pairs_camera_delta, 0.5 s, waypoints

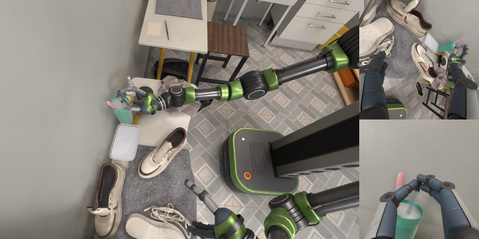R -224 -97 643, -85 -27 -45, 29 -96 4, 0, tips 0 -9 145, 12 4 146, -12 9 146. L 35 252 478, -71 -9 70, -11 -97 -23, 126, tips 0 75 145, 12 -74 147, -12 -74 147. Camera 1400, 12 -43 -90

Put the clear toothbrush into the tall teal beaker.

R: position x=-2 y=+9 z=+18 rotation rx=+0.0 ry=+0.1 rz=+0.0 thumb thumb_x=+0 thumb_y=+3 thumb_z=-1 index index_x=+0 index_y=-1 index_z=-1 middle middle_x=+0 middle_y=-5 middle_z=-2 | L: position x=+0 y=+0 z=+0 thumb thumb_x=+0 thumb_y=+0 thumb_z=+0 index index_x=+0 index_y=+0 index_z=-1 middle middle_x=+0 middle_y=+0 middle_z=+0
